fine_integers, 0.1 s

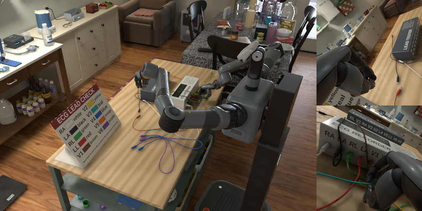R 428 -289 35, 15 19 -97, 99 -6 14, 0, tips 18 38 107, 24 50 108, 6 45 64, -13 41 57. L 618 141 289, 16 -10 -98, -84 51 -19, 0, tips 16 -41 122, 24 -52 125, 6 -51 125, -13 -52 121. Base. Camera -229 1270 1129, 45 -69 -57, -84 -55 0
42835,-28875,3489,-22268,-21309,-3741,0,1783,3781,10745,2417,4976,10848,560,4462,6368,-1340,4125,5723,61843,14051,28920,-14873,26557,-2526,0,1573,-4140,12238,2388,-5177,12497,560,-5115,12464,-1298,-5165,12104,0,0,0

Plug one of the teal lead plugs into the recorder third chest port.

42749,-29259,5055,-22266,-21310,-3748,0,1868,4706,10334,2325,4137,10337,560,4507,6356,-1339,4275,5651,61827,14045,28930,-14873,26556,-2528,0,1574,-4240,12139,2393,-5008,12441,560,-5057,12372,-1262,-5172,12102,1,0,-3
